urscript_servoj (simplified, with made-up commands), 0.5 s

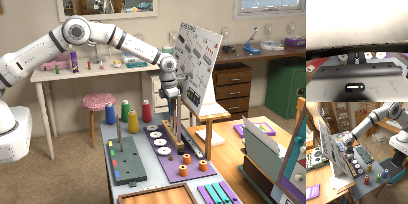R joints 5 56 64 0 55 -2, 769 -56 130, 9 0 -100, -5 -100 0, 9. Torso joints 504. Camera 355 -1150 671, 26 88 -39, 95 -30 -3
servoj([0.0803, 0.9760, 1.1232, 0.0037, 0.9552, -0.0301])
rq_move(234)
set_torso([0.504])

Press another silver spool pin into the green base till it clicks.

servoj([0.0802, 0.9476, 1.1110, 0.0037, 0.9954, -0.0299])
rq_move(255)
